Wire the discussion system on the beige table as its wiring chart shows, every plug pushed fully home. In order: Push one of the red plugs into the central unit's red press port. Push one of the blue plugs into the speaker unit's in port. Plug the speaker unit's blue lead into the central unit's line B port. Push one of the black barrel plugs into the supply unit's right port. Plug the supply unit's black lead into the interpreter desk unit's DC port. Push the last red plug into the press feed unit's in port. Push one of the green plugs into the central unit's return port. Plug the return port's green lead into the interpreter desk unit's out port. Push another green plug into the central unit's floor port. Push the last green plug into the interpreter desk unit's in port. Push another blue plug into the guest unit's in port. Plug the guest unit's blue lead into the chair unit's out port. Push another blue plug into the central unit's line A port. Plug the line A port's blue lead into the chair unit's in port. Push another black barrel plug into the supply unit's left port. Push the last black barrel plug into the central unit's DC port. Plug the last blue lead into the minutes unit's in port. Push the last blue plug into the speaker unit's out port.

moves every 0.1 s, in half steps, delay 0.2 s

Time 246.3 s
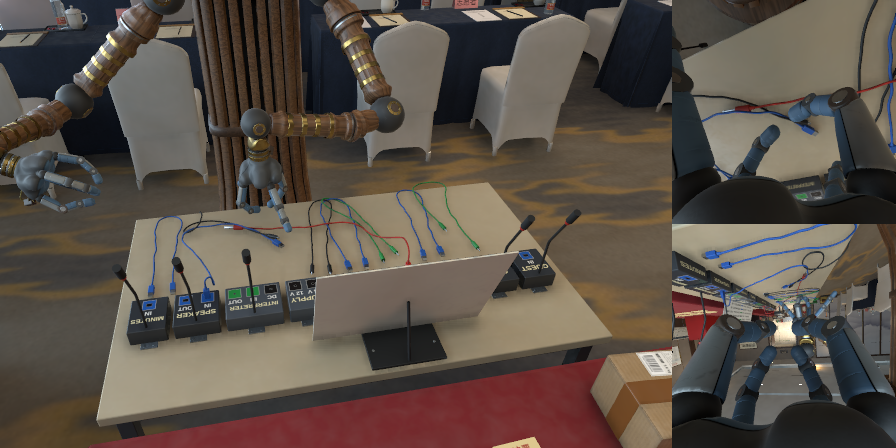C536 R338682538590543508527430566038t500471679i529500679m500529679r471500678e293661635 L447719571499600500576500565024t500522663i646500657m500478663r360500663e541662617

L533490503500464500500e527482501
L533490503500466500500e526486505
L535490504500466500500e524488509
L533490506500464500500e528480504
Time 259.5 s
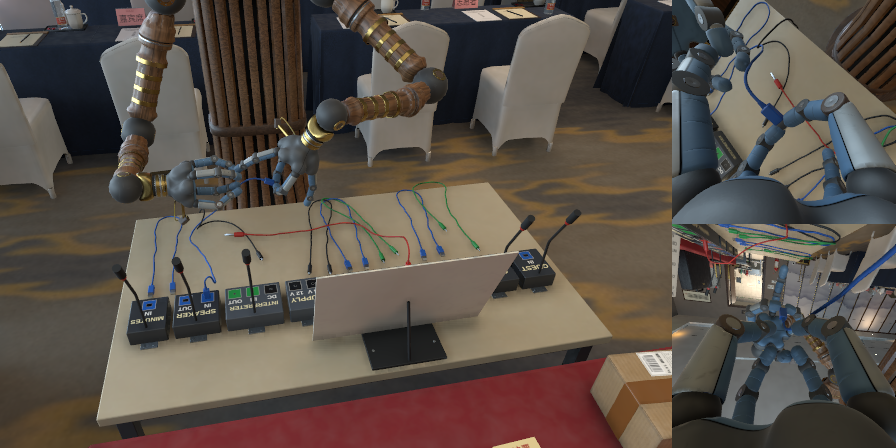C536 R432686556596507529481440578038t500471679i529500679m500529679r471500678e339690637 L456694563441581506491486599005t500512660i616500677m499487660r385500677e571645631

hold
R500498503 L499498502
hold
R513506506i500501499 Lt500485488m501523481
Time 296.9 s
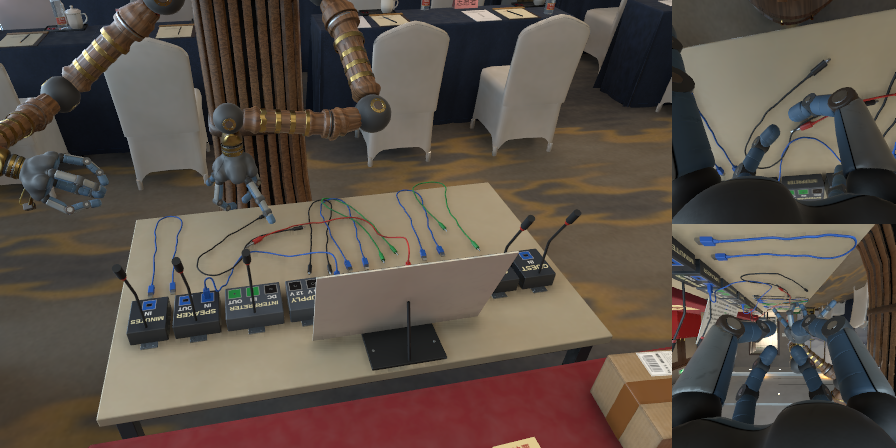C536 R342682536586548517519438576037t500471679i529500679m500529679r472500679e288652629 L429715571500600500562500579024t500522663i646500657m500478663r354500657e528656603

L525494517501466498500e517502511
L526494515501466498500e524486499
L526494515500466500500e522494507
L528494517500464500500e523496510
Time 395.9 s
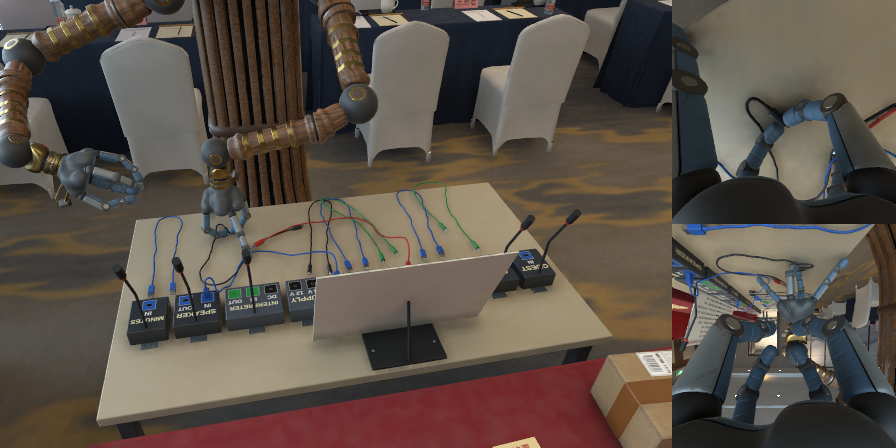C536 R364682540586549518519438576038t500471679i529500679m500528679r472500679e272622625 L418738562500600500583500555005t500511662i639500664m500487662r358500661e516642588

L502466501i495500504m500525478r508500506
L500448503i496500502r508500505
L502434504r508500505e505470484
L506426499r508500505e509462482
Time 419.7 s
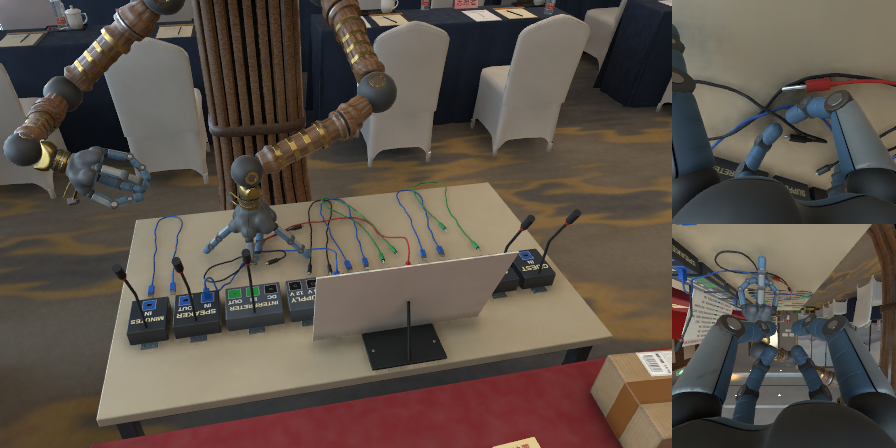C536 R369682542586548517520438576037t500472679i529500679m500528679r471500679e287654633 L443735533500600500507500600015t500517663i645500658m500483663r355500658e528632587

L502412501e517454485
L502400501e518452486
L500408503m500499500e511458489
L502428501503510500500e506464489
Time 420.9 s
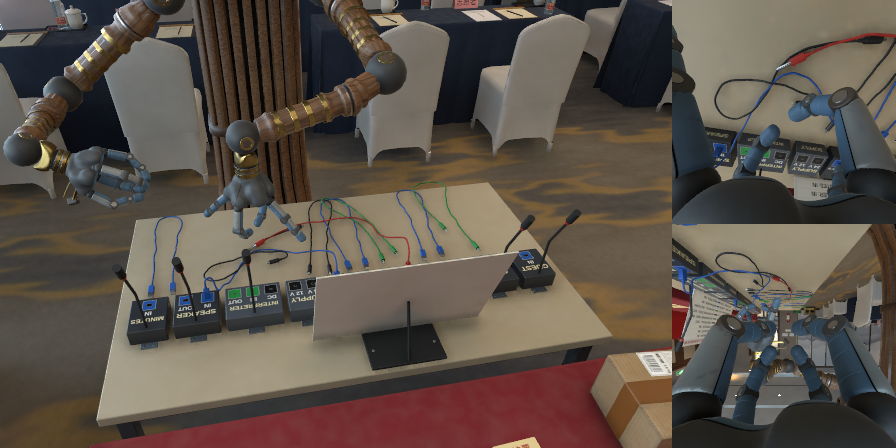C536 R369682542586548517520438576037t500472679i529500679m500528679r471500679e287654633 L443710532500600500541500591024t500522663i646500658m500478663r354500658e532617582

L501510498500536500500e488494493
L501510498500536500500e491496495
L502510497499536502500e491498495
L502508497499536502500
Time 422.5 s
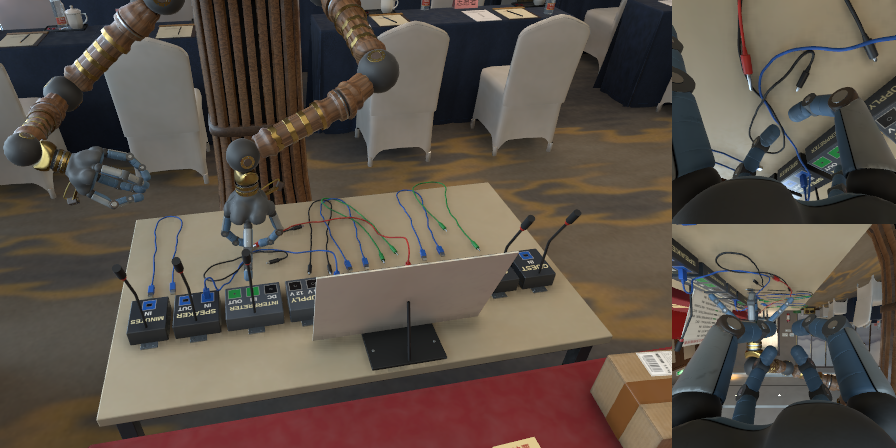C536 R369682542586548517520438576037t500472679i529500679m500528679r471500679e287653633 L443720527500600500600500497024t500522663i646500658m500478663r354500658e527615579

L502486497499536502500
L502486497500536500500
L502486497500536500500
L500486497500534500500
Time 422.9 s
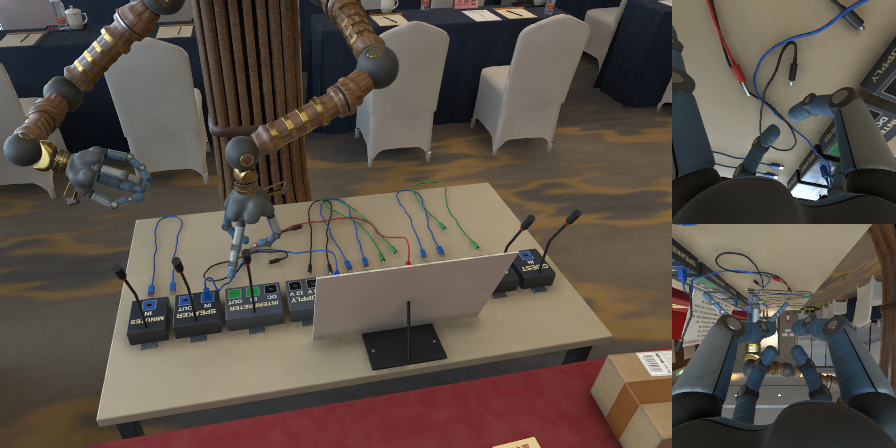C536 R369682542586548517520438576037t500472679i529500679m500528679r471500679e287654633 L443717526500600500595500469024t500522663i646500658m500478663r354500658e527611578

L500486497500534500500e494484495
L500484497498536499500
L502484497498536499500
L501486498500536500500
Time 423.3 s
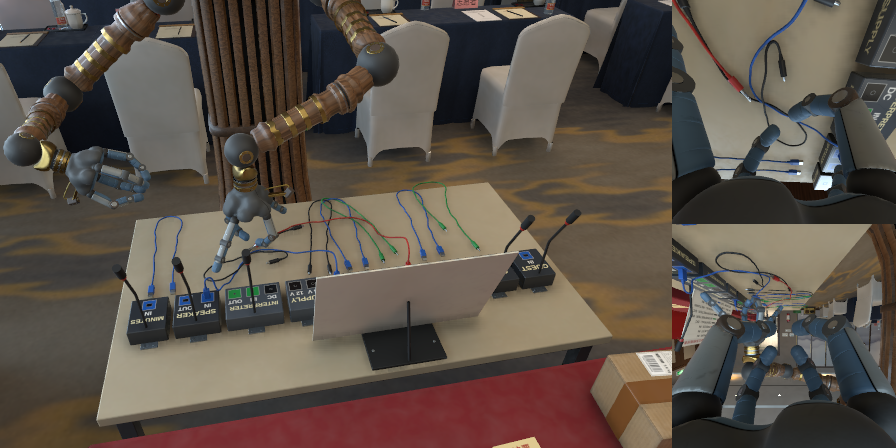C536 R369682542586548517520438576037t500472679i529500679m500528679r471500679e287654633 L443715525500600500585500447024t500522663i646500658m500478663r354500658e526609578

L502486497500536500500
L502486497500536500500
L501486498500536500500e495486496
L500486497499536502500
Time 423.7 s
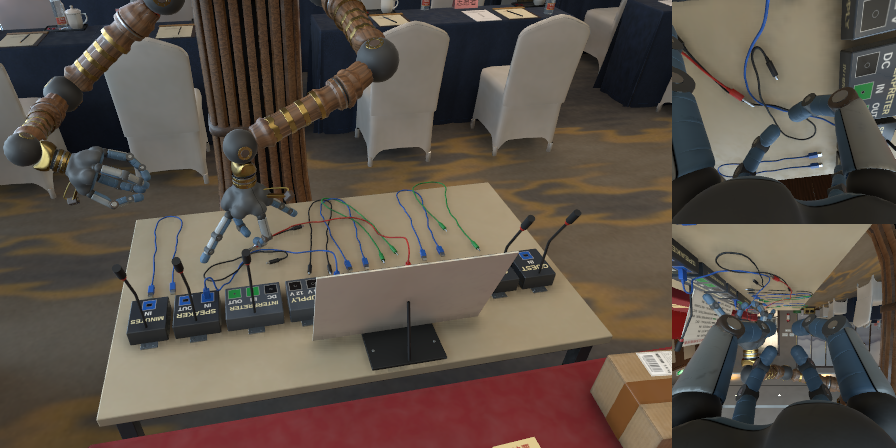C536 R369682542586548517520438576037t500472679i529500679m500528679r471500679e287653633 L443712524501600500566499425024t500522663i646500658m500478663r354500658e526607577

L500486497500536500500
L502488497500536500500
L502492497500534500500
L501508498500528500500
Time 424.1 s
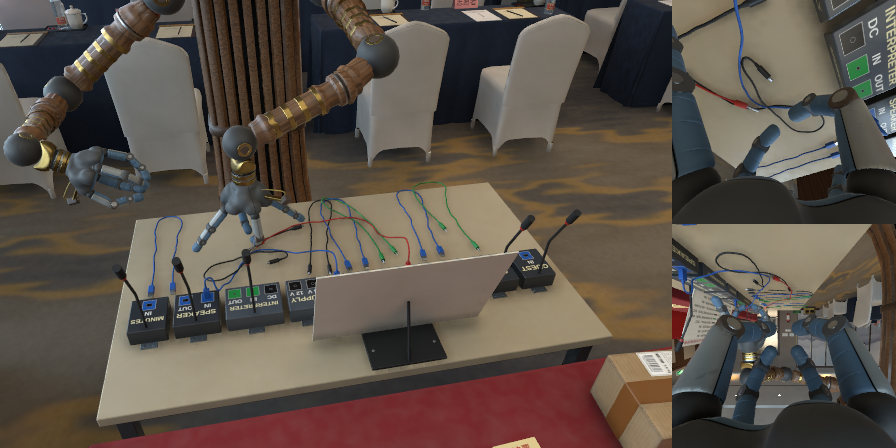C536 R369682542586548517520438576037t500472679i529500679m500528679r471500679e287653633 L443709523500600500539500408024t500522663i646500658m500478663r354500658e526604576

L500520500500522500500e488508499
L502516501500512500500
hold
hold
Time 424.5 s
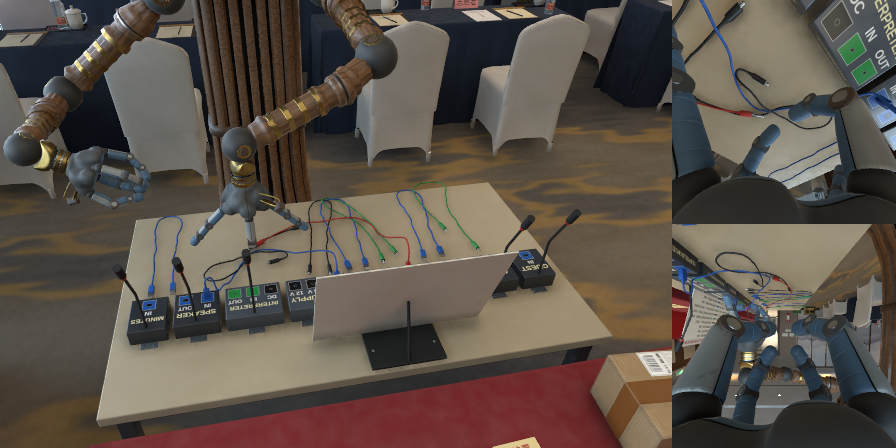C536 R369682542586548517520438576037t500472679i529500679m500528679r471500679e287653633 L443711522500600500520500402024t500522663i646500658m500478663r354500658e525605576

hold
L525506517499486502500
L545514530499472502500
L546526532500470500500
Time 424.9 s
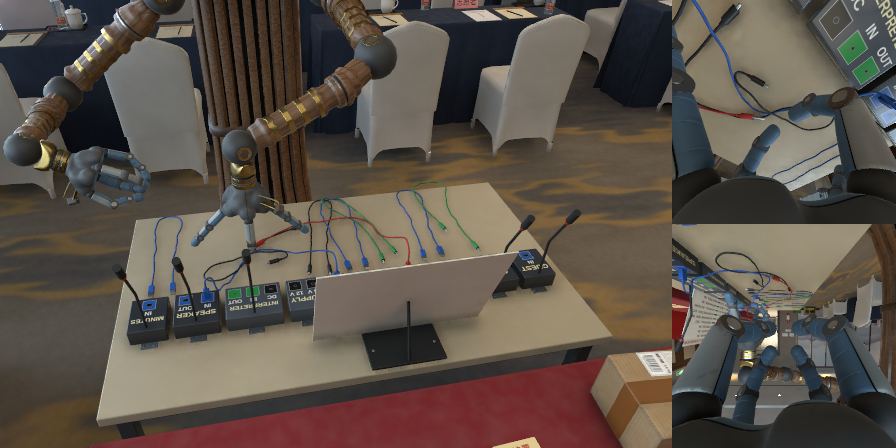C536 R369682542586548517520438576037t500472679i529500679m500528679r471500679e287653633 L445712523500600500524500403024t500522663i646500658m500478663r354500658e527605577

L536540526500474500500e519522512
L522556517500486500500e505528509
L510566510e492538507
L506568505
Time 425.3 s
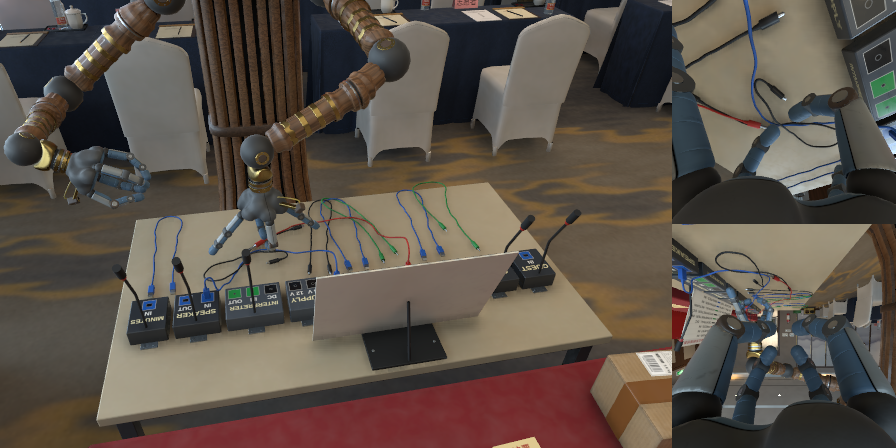C536 R369681542586548517520438576037t500472679i529500679m500528679r471500679e287653633 L453721528500600500541500409024t500522663i646500658m500478663r354500658e534610581

L503562502
L502552504
L502538504
L502520501
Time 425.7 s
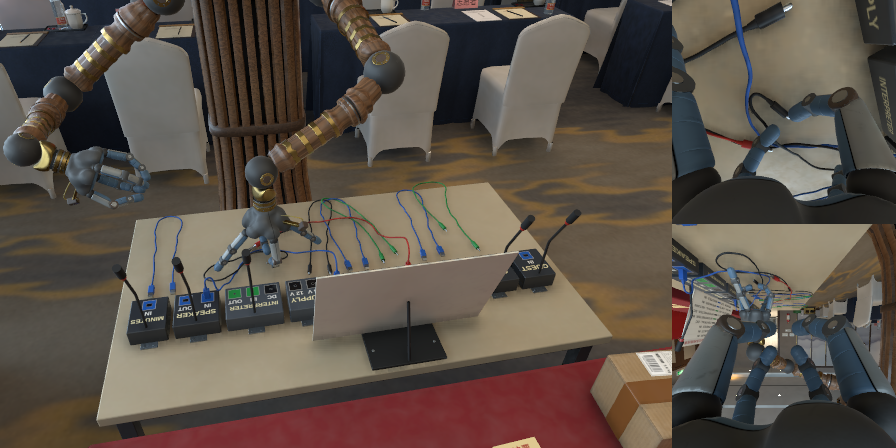C536 R369682542586548517520438576037t500472679i529500679m500528679r471500679e287654633 L453734529500600500541500409024t500522663i646500658m500478663r354500658e531617582

hold
hold
Lt500498501m500502501
Lt500496501m500504501
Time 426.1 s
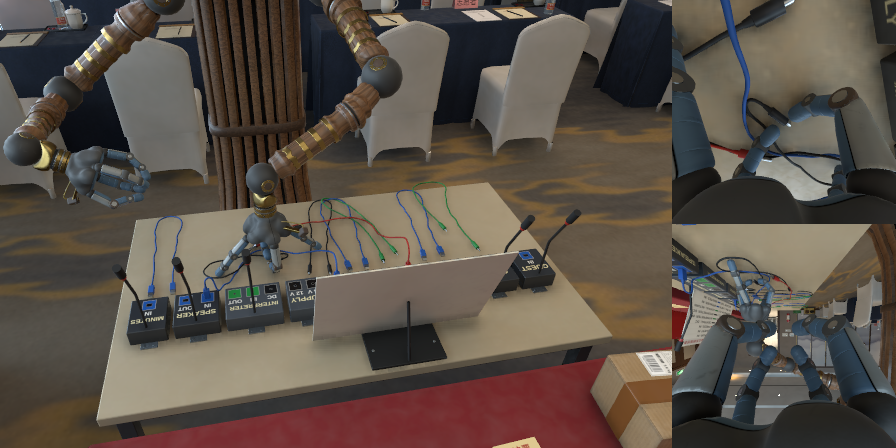C536 R369681542586548517520438576037t500472679i529500679m500528679r471500679e287654633 L453738529500600500541500409024t500522662i646500658m500478662r354500658e530620582

Lt500496500
Lt500495500m500505500
Lt500495500m500505500
Lt500495500m500505500
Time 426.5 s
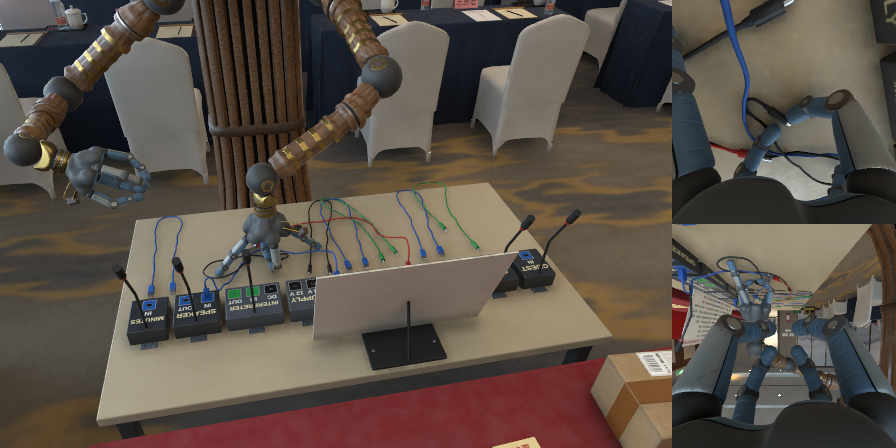C536 R369682542586548517520438576037t500472679i529500679m500528679r471500679e287654633 L453738529500600500541500409015t500517662i646500658m500482663r354500658e530620582

Lt500495500m500505500
Lt500499500m500501500
Lt500494495i497500502m500511493r504500503
Lt500487489i494500505m500520484r507500506
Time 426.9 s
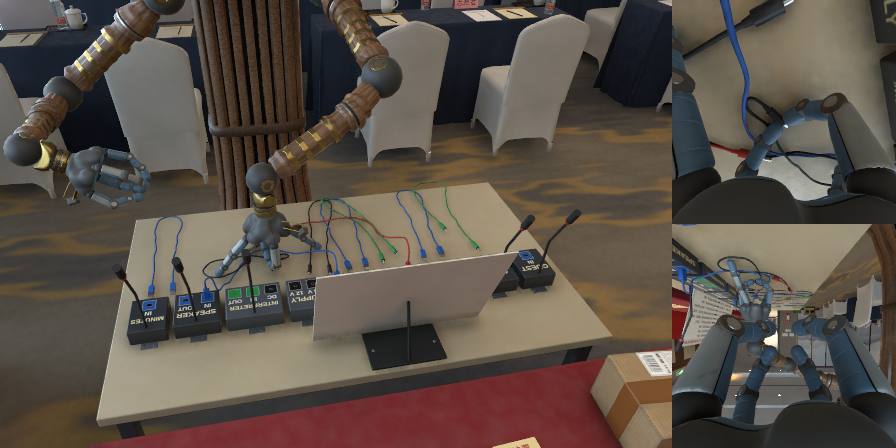C536 R369682542586548517520438576037t500472679i529500679m500528679r471500679e287654633 L453738529500600500541500409008t500512663i646500658m501484663r354500658e530620582

L503498502t500483486i492500506m500526478r508500506
L503484502i492500506r508500506e499484494
L502464501i492500506r508500506e503474492
L502444501i492500505r508500505
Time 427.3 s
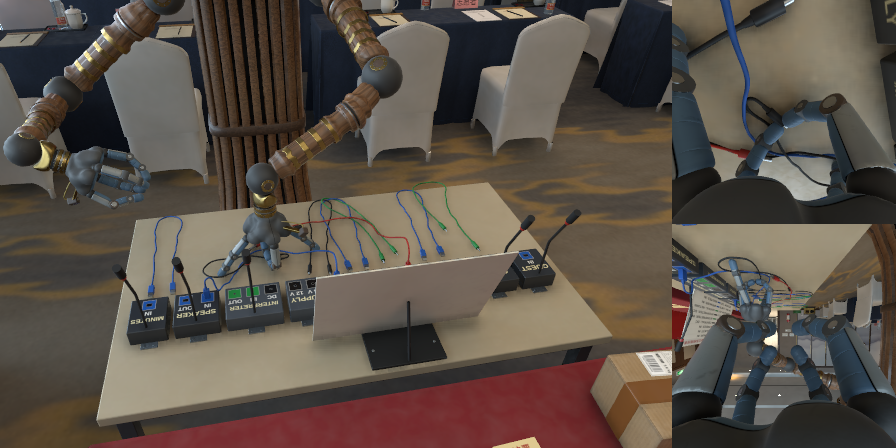C536 R369682542586548517520438576037t500472679i529500679m500528679r471500679e287654633 L453737529500600500541500409004t500510661i638500664m501486661r363500664e530619582

L500430503i492500505r508500505
L500416503i492500505r508500505
L500408503500498500500i492500505r508500505e513448493
L501416506503494500500i491500505r509500505e508454493
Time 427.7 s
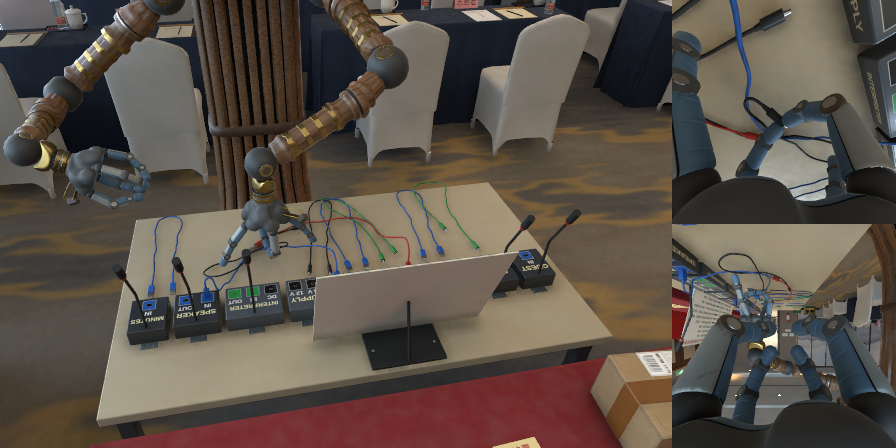C536 R369681542586548517520438576037t500472679i529500679m500528679r471500679e287654633 L453722529500600499541499409004t500510661i628500670m501486661r373500671e535611581

L498434506503488500500i491500504r508500504e504466495
L495456509500478500500i493500504r506501503
L493474512500468500500
L492486514502464501500
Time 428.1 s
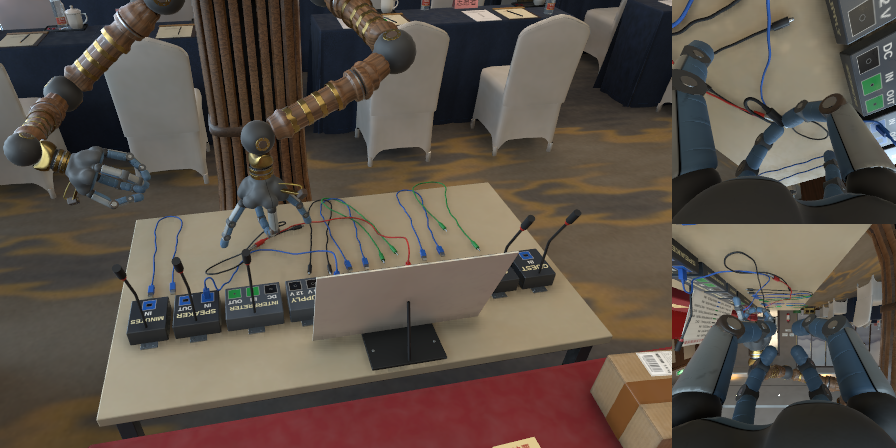C536 R369682542586548517520438576037t500472679i529500679m500528679r471500679e287654633 L453707530500600499550499413004t500510661i618500676m501486661r382500676e537602581

L492492514502464501500
L490494515500464500500e492502497
L490492515500464500500e492500497
L492492514500464500500e494504498
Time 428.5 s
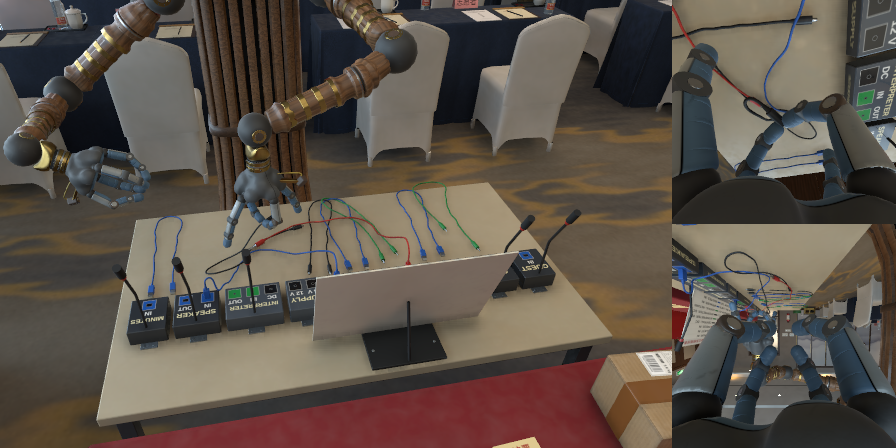C536 R369682542586548517520438576037t500472679i529500679m500528679r471500679e287654633 L450705532500600500572500431004t500510661i616500677m501486661r384500677e538602581

L493492515500464500500e494506498
L490492515502464501500e494506498
L492492514502464501500
L492494514500464500500
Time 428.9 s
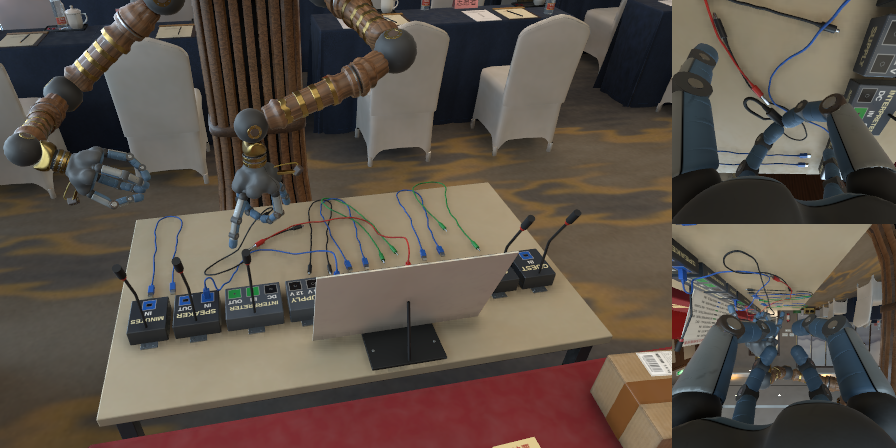C536 R369682542586548517520438576037t500472679i529500679m500528679r471500679e287654633 L448704535500600500589500454004t500510661i616500677m501486661r384500677e537603581

L490492515500464500500
L490492515500466500500
L493492515500466500500
L492494514500464500500e494502498
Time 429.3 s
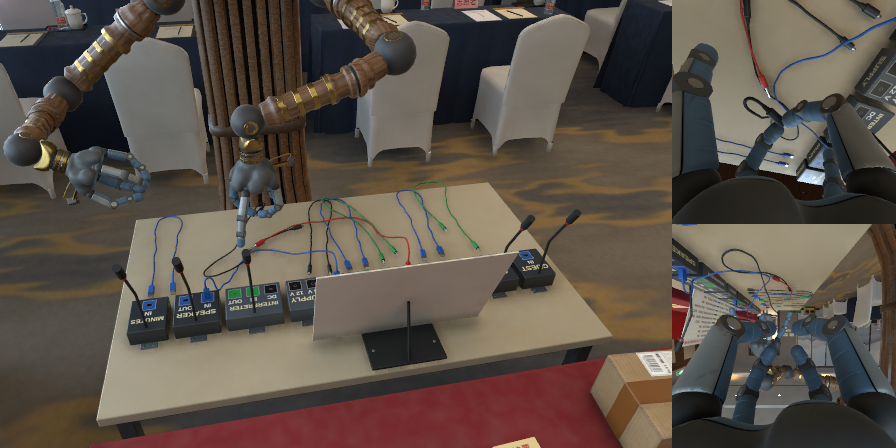C536 R369682542586548517520438576037t500472679i529500679m500528679r471500679e287654633 L446702538500600500598500480004t500510661i616500677m501486661r384500677e537604581

L490494515500464500500
L490492515500464500500
L490492515500464500500
L493492515502464501500
